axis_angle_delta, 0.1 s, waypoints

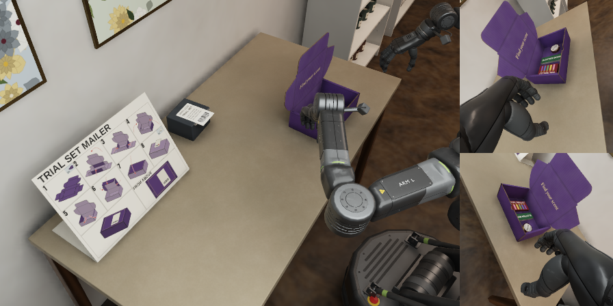R 437 -234 170, 0 0 -100, 71 71 0, 72, tips 15 3 124, 21 91 125, 4 90 125, -13 91 121, -27 93 108. L 439 236 167, 0 0 -100, -71 70 0, 43, tips 15 -17 124, 22 -76 125, 4 -76 126, -13 -76 122, -27 -78 109. Base. Camera -47 1107 1089, 49 -49 -73, -71 -70 0

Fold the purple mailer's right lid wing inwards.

right position: -0.1 -0.4 -0.1; rotation: 0.45 0.86 0.22 0.1; gripper: 7.3; thumb: 0.0 0.1 0.0; index: 0.0 0.0 0.0; middle: 0.0 0.0 0.0; ring: 0.0 0.0 0.0; little: 0.0 0.0 0.0
left position: -0.1 -0.4 0.1; rotation: 0.47 -0.37 -0.80 0.7; gripper: 4.4; thumb: 0.0 0.1 0.0; index: 0.0 0.0 0.0; middle: 0.0 -0.1 0.0; little: 0.0 0.0 0.0
base: -0.5 -3.6 5.0
